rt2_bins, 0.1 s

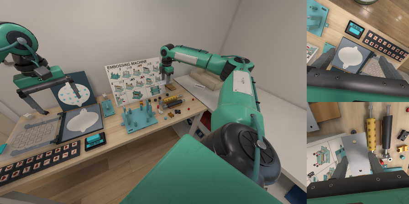R 563 -606 160, 1 -1 -100, -96 26 -1, 51. L 577 -18 300, 0 0 -100, 0 100 0, 110. Base. Camera 116 -61 569, 54 -52 -66, -69 -73 0

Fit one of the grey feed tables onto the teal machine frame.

0 123 146 130 128 129 127 160 128 128 128 128 128 128 0 128 128 128
